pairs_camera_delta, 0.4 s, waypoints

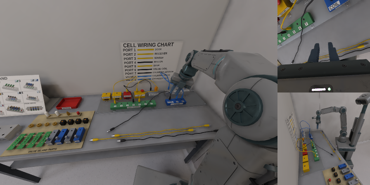R 223 -1 587, -19 68 71, 93 35 -9, 22. Base. Head 14 37. Camera 579, 0 -79 -61

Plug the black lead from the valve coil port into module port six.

position x=-132 y=+69 z=+7 rotation rx=-20.4 ry=+3.2 rz=+15.8 | base forward=+0 left=+0 turn_left=+0.0 | head pan=+0.0 tilt=+0.1
